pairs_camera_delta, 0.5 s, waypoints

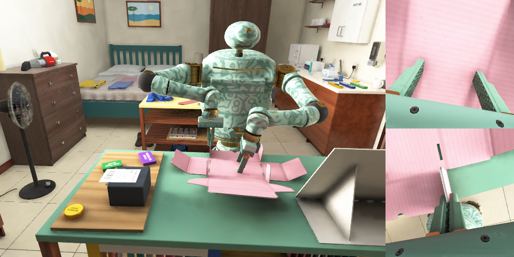R 81 66 1099, -1 99 12, -99 -2 13, 2. L 194 148 998, -26 88 39, 14 -37 92, 76. Base. Camera 1325, 1 -93 -37

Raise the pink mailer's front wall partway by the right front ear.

R: position x=-3 y=-3 z=-26 rotation rx=+20.4 ry=+1.1 rz=-2.6 grip=+3 | L: position x=+1 y=+11 z=+3 rotation rx=+0.0 ry=-0.9 rz=-0.7 grip=+1 | base forward=+0 left=+0 turn_left=+0.0
